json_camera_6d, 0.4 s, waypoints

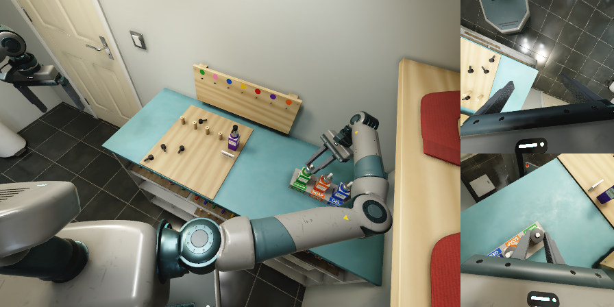R 350 59 882, -45 63 64, -35 -78 52, 35. L -657 -180 803, -4 57 82, -99 7 -9, 128. Base. Camera 894, 4 -56 -82
{"right": {"position": [0.350, 0.059, 0.882], "rotation": [-0.823, -0.006, -0.567, -0.351, -0.780, 0.519], "gripper": 0.035}, "left": {"position": [-0.657, -0.180, 0.803], "rotation": [0.108, 0.822, -0.560, -0.993, 0.066, -0.094], "gripper": 0.128}, "base": [0.000, 0.000, 0.000]}

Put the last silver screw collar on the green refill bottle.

{"right": {"position": [0.345, 0.062, 0.885], "rotation": [-0.833, 0.007, -0.553, -0.351, -0.779, 0.519], "gripper": 0.029}, "left": {"position": [-0.658, -0.180, 0.803], "rotation": [0.108, 0.822, -0.559, -0.993, 0.067, -0.093], "gripper": 0.128}, "base": [0.000, 0.000, 0.000]}
